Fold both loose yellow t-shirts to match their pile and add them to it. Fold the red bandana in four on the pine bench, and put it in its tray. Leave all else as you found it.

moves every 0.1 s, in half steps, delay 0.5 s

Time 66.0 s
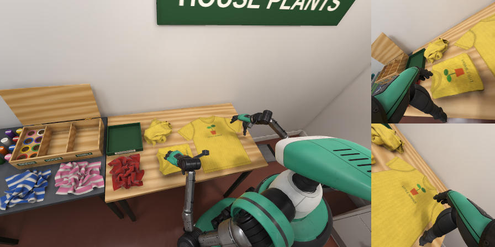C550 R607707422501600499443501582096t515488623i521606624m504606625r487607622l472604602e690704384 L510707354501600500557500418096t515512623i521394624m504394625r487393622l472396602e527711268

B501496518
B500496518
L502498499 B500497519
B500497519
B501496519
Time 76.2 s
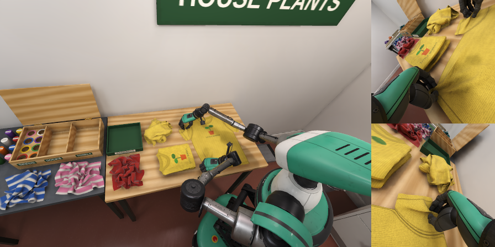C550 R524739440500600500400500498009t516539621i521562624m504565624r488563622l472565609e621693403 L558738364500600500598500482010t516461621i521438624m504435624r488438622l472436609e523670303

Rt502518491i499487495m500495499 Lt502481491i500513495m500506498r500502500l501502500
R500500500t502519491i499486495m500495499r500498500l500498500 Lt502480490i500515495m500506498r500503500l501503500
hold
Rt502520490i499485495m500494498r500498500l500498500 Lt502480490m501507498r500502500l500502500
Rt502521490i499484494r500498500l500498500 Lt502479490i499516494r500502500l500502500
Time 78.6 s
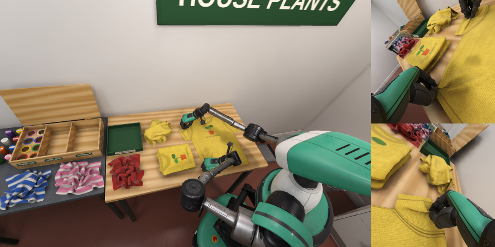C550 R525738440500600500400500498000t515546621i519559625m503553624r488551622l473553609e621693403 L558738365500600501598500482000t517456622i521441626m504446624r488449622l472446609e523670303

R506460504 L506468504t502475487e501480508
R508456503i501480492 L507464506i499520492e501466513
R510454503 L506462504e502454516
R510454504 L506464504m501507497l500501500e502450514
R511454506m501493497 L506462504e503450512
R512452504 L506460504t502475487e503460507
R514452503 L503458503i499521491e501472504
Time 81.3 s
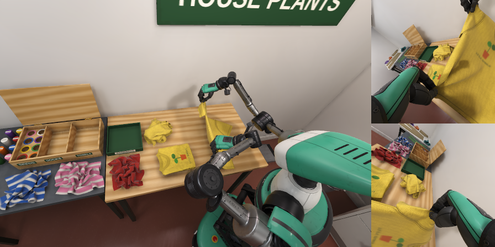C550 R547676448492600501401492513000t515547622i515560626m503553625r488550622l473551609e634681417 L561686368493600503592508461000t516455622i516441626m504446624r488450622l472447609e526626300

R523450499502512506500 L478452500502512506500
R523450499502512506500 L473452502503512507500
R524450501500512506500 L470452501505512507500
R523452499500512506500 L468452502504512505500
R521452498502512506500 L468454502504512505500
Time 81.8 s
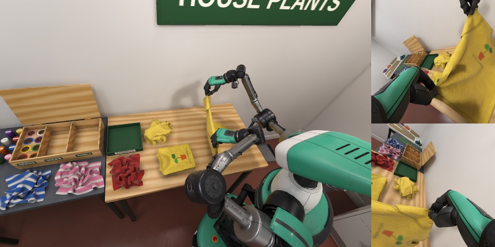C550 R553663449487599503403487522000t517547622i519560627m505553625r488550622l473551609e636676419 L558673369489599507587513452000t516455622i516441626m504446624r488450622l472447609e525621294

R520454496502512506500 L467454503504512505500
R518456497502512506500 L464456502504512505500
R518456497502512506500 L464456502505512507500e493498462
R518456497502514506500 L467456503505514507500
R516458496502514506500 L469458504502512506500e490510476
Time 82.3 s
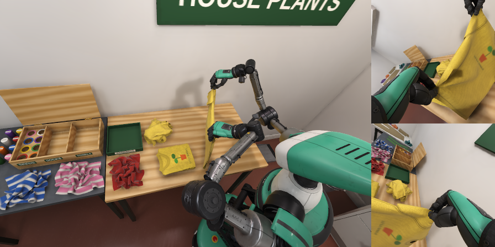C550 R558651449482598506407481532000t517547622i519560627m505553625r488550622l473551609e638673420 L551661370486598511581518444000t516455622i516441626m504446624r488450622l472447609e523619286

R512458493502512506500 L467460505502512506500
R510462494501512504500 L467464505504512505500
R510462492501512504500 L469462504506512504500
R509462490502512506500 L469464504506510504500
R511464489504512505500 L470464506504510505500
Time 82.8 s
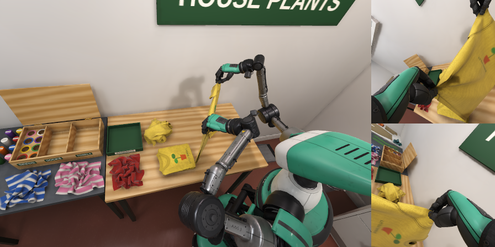C550 R563639449478597511412476542000t517547622i519560627m505553625r488550622l473551609e639668421 L543650371482597516573524436000t516455622i516440626m504446624r488450622l472447609e521619277

R511464489504512505500 L468464506504512505500
R511466489504512505500 L469466508506512504500
R509466486502512506500 L468466506506512504500
R509468486504512505500 L466468507506512504500
R509468484504512505500 L466468507503512503500
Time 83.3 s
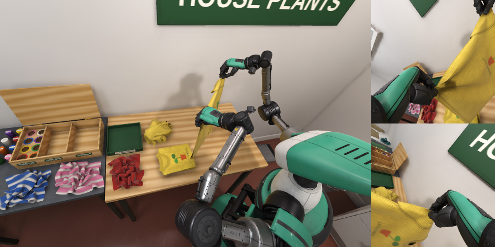C550 R565630447475596515418471550000t517547622i519560627m505553625r488550622l473551609e638664422 L534641373481596521565529430000t516455622i516440626m504446624r488450622l472447609e519621272

R507468484504512505500e505474502 L467470509503510503500
R506470483501512504500e515470505 L465470510506510504500
R507474484501512504500e512474504 L467472509506510504500
R504484490501508504500 L478482504
hold
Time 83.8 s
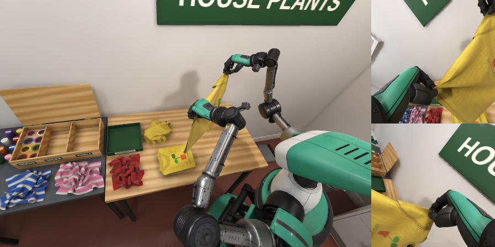C550 R567621444473594521426466557000t517547622i519560627m505553625r488550622l473551609e636659422 L526633375480594527556534424000t516455622i516440626m504446624r488450622l472447609e518623268

hold
hold
R502498499
hold
hold
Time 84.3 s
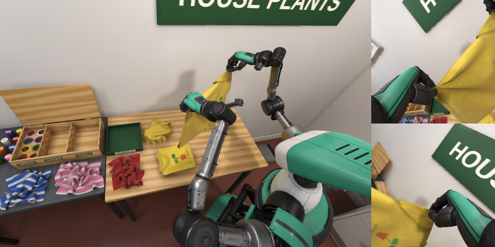C550 R568615441472593526432462563000t517547622i519560627m505553625r488550622l473551609e638653423 L519626378480593532550537422000t516455622i516440626m504446624r488450622l472447609e517625267

hold
hold
L500500500500502500500
B499502494
B497505483
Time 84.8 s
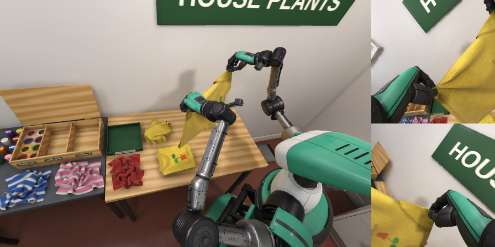C550 R569615441472593525432462563000t517547622i519560627m505553625r488550622l473551609e638653423 L519626378480593532550537422000t516455622i516440626m504446624r488450622l472447609e517625267

B495509468
L503498497 B494512455
B493515443
B491518434
B490521426
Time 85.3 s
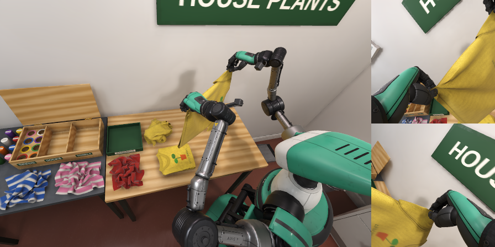C550 R570615442473593526433463564000t517547622i519560627m505553625r488550622l473551609e638653422 L520627379481593532548537421000t516455622i516440626m504446624r488450622l472447609e517625267

B489522421
B489523419
L499498498 B489522420
R500500500 B490522423
B491519429
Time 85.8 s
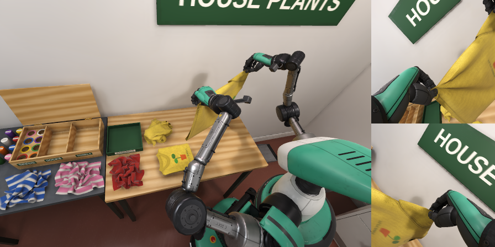C550 R595615442478593530446463575000t517547622i519560627m505553625r488550622l473551609e656653412 L534627390487593535533537413000t516455622i516440626m504446624r488450622l472447609e511625280

B492517438
B493514448
B494511460
B496507473
hold
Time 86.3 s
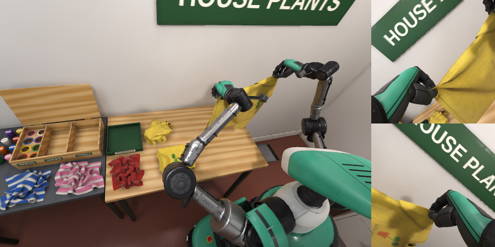C550 R631615434487593535468462587000t518547622i519560627m505553625r488550622l473551609e682653389 L558626400497593537508537408000t516455622i516440626m504446624r488450622l472447609e506625301

hold
hold
B500500499
hold
hold
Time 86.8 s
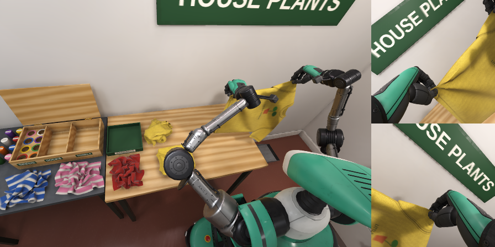C550 R649615426492593537482462591000t518547622i519560627m505553625r488550622l473551609e694654372 L572626403503593537494537407000t516455622i516440626m504446624r488450622l472447609e506625315

hold
hold
hold
hold
hold
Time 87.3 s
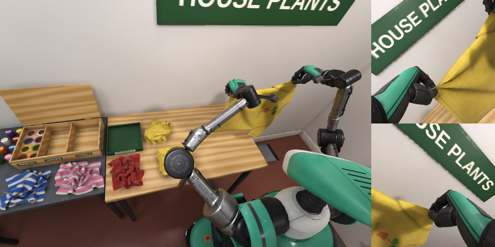C550 R649615427492593537482462591000t518547622i519560627m505553625r488550622l473551609e695653371 L572627404503593537494537407000t516455622i516440626m504446624r488450622l472447609e506625316

hold
hold
hold
hold
hold
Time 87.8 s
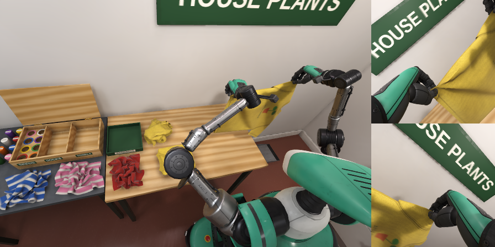C550 R649615427492593537482462591000t518547622i519560627m505553625r488550622l473551609e695653371 L572627404503593537494537407000t516455622i516440626m504446624r488450622l472447609e506625315

hold
hold
hold
hold
hold
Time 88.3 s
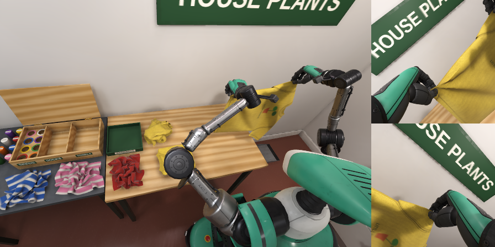C550 R649615427492593537482462591000t518547622i519560627m505553625r488550622l473551609e695653371 L572627404503593537494537407000t516455622i516440626m504446624r488450622l472447609e506625315

hold
hold
hold
hold
hold
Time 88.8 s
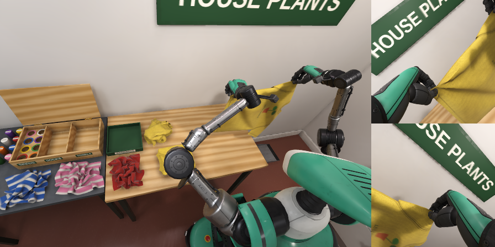C550 R649615427492593537482462591000t518547622i519560627m505553625r488550622l473551609e695653371 L572627404503593537494537407000t516455622i516440626m504446624r488450622l472447609e506625315

hold
hold
hold
hold
hold
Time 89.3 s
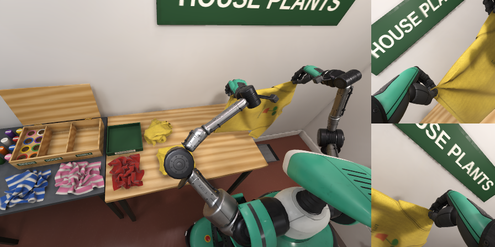C550 R649615427492593537482462591000t518547622i519560627m505553625r488550622l473551609e695653371 L572627404503593537494537407000t516455622i516440626m504446624r488450622l472447609e506625315

hold
hold
hold
hold
hold
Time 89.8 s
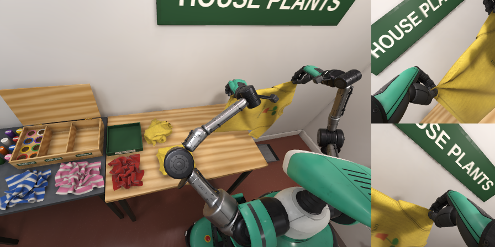C550 R649615427492593537482462591000t518547622i519560627m505553625r488550622l473551609e695653371 L572627404503593537494537407000t516455622i516440626m504446624r488450622l472447609e506625315

hold
R497498503 L497500503
R480500525503500501500 L478500526504500500500
R462500550507500501500 L459500553506498500500
R449500566509500501500 L447502567508498499500
R449500566509500501500 L448502568509500501500
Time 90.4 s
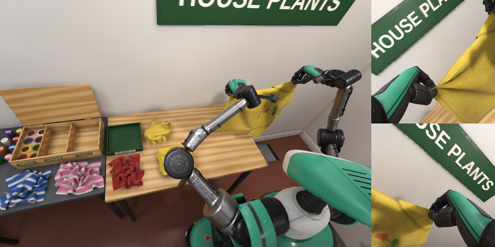C550 R649615427492593537482462591000t518547622i519560627m505553625r488550622l473551609e695653371 L572627404503593537494537407000t516455622i516440626m504446624r488450622l472447609e506625315

R452500562510500503500 L450502563509500501500
R455500559510500503500 L453500560509498501500e504508509
R456500557510500503500 L454500557511498500500
R458500556512500502500 L454500557511498500500
R459500553512500502500 L456504557511498500500
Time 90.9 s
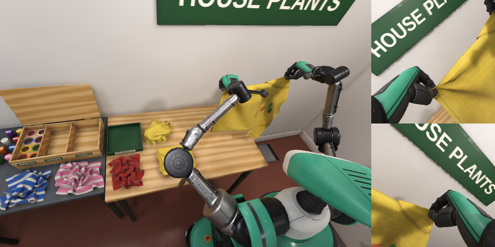C550 R642615437492591540482459589000t518547622i519560627m505553625r488550622l473551609e690653373 L564627414503591541494541409000t516455622i516440626m504446624r488450622l472447609e506627317

R461502552510500503500 L460502555511498500500
R462502550510500503500 L461502552509498501500
R463502547510500503500 L461502548509498501500
R464502545510500503500 L465504546511500500500e510504513
R468502543510500503500 L464504545510500498500e510506513
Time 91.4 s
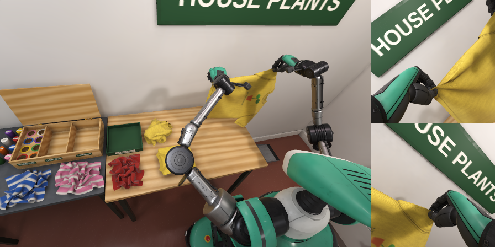C550 R630616452490588547482452586000t518547622i519560627m505553625r488550622l473551609e681651375 L553627430502588548495548412000t516455622i516440626m504446624r488450622l472447609e507631320

R470502542510500503500 L465502542511498500500
R471504540510502503500 L469504541509498501500
R470506538510500503500 L471504540509498501500
R472504537512500502500 L471504540508498499500
R476504536512500502500 L471506535511498500500
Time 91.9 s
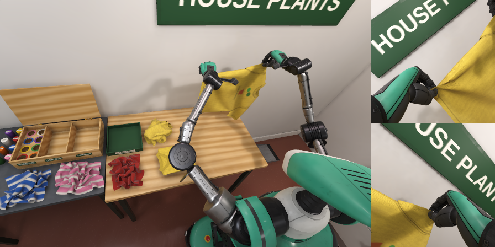C550 R621616465489584553483446582000t518547622i519560627m505553625r488550622l473551609e672650376 L543628444502584555496555416000t516455622i516440626m504446624r488450622l472447609e509633324

R477502533510500503500 L475504534511500500500
R478504530509500501500 L476504531511498500500
R477504529509500501500 L480506530508498499500
R481506527510500503500 L481506527509498501500
R482504525510500503500 L482504525509500501500
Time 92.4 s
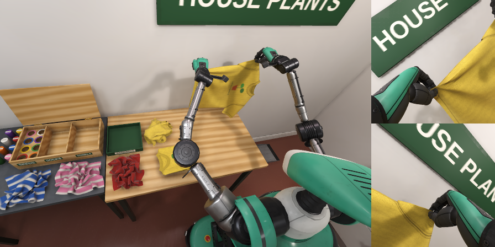C550 R613618476488579560484439578000t518547622i519560627m505553625r488550622l473551609e665648376 L535629455502580560497560420000t516455622i516440626m504446624r488450622l472447609e513636329

R486506523510500503500 L482506525509498501500
R485506521510500503500 L485506521509498501500
R489508520510502503500 L486506519511498500500
R489506515509500501500 L488508518511500500500
R491508514507500501500 L490508517508500499500
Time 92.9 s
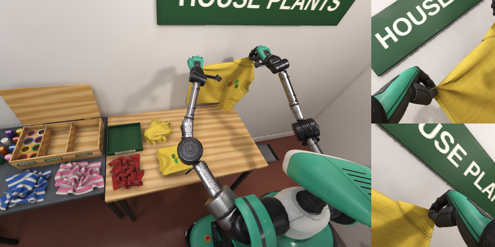C550 R608619484486574566485433573000t518547622i519560627m505553625r488550622l473551609e659645375 L530630463501574567498567426000t516455622i516440626m504446624r488450622l472447609e517638333

R493508514507500501500 L493506514508498499500
R494508511510500503500 L496506510509498501500
R495508509510500503500 L497510510509498501500
R499512509 L497512508
R499514507 L497516508
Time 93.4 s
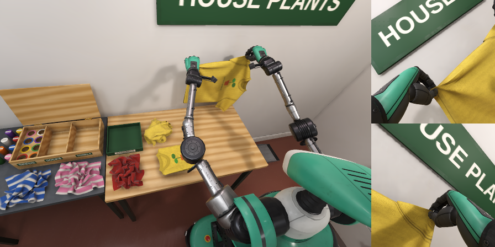C550 R604621489485569571486427567000t518547622i519560627m505553625r488550622l473551609e655645375 L526632469501569573499573431000t516455622i516440626m504446624r488450622l472447609e520641336

R499520507 L496520506
R499522503 L499522503
R501522497 L501522497
R504518490497500499500 L503518490498500501500e481502484
R507518480 L504516479
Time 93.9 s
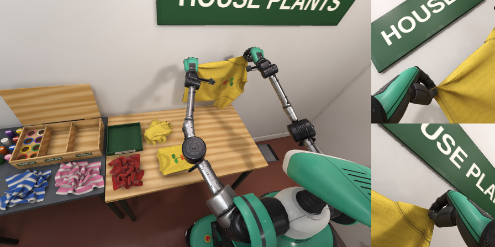C550 R603623492484564575487424563000t518547622i519560627m505553625r488550622l473551609e654647375 L525635472500565576500576435000t516455622i516440626m504446624r488450622l472447609e522644338

R510516470497500499500e537536507 L508514471496500500500
R509518464496500500500e541538505 L509518464
R510516461496500500500e538534504 L511518463496502500500
R510520461496500500500 L510522461496502500500
R509520464496500500500 L511518463496500500500
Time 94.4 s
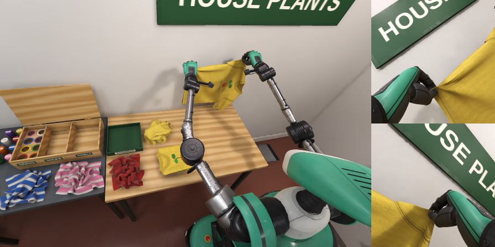C550 R603629492485565574487424564000t518547622i519560627m505553625r488550622l473551609e655651375 L525640471500565576500576435000t516455622i516440626m504446624r488450622l472447609e521646337

R510522466496500500500 L511522463496500500500
R509522468496500500500 L511524468496500500500
R509526468495500498500 L509526468496500500500
R509528468 L509526468496500500500
R509528468496500500500 L508528467496502500500
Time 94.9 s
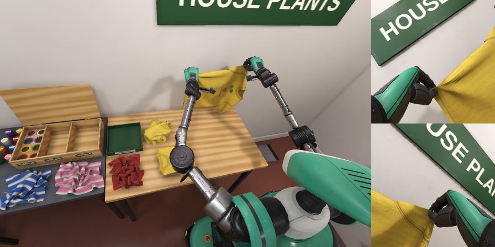C550 R606634483485567572487426566000t518547622i519560627m505553625r488550622l473551609e664660376 L527645462501567574500574433000t516455622i516440626m504446624r488450622l472447609e511649330

R509528468496500500500 L511528468496502500500
R508528467495500498500 L511530468496500500500
R510530466495500498500 L510532466496500501500
R510532466496500500500 L510534466496500501500
R510534466496500500500 L510532466496500500500e483506474
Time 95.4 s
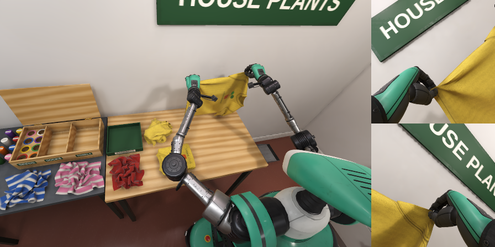C550 R608640474486570570486428568000t518547622i519560627m505553625r488550622l473551609e671668375 L530652454500570571500571430000t516455622i516440626m504446624r488450622l472447609e505654324

R509532464496500500500 L510532466494500500500
R509532464496500500500 L509530464494500500500
R509532464495500498500e528518489 L511534463494500500500
R511532463493500499500 L508532462494500500500
R510532461493500499500 L510534461493500499500
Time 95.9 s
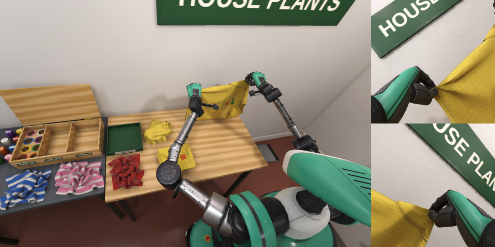C550 R610648466486573567486431571000t518547622i519560627m505553625r488550622l473551609e677675373 L532660445500572569500569428000t516455622i516440626m504446624r488450622l472447609e500658318

R510534461493500499500 L510532461493500499500
R510534460493500499500 L512536461494500500500
R511532463493500499500 L511532463494502500500
R507520475 L507522475
R503508490
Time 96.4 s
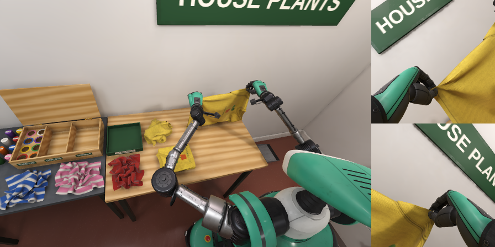C550 R612657456487576564485435574000t518547622i519560627m505553625r488550622l473551609e684681369 L534668436500576565500565424000t516455622i516440626m504446624r488450622l472447609e496660311

hold
hold
hold
hold
R499498498
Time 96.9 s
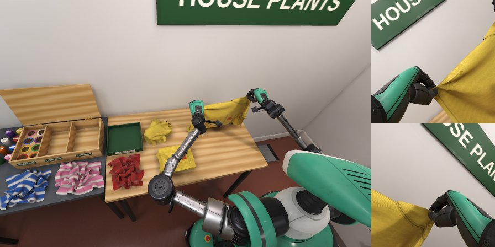C550 R614664448488578561485438577000t518547622i519560627m505553625r488550622l473551609e689686366 L537676428501579562499562421000t516455622i516440626m504446624r488450622l472447609e493663305

hold
hold
L499500498
hold
hold
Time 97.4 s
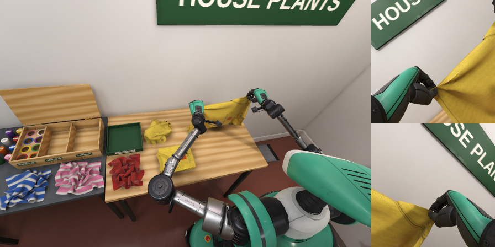C550 R614664448488579561485438577000t518547622i519560627m505553625r488550622l473551609e689686366 L537676428501579562499562421000t516455622i516440626m504446624r488450622l472447609e493663305

hold
hold
hold
hold
hold
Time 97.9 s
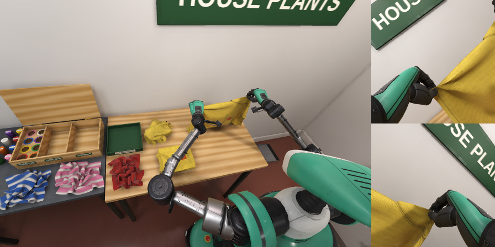C550 R614664448488579561485438577000t518547622i519560627m505553625r488550622l473551609e689686366 L536676428501579562499562421000t516455622i516440626m504446624r488450622l472447609e493663305

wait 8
R505512485495498498500 L504510488496500500500
R508524473490498497500 L507524474491502499500
R510532466488498498500 L510530466487502501500
R509532464488498498500 L509530464487502501500
R509532464488498498500 L510530466489502500500
R511532463488498496500e523504487 L510532466489502500500
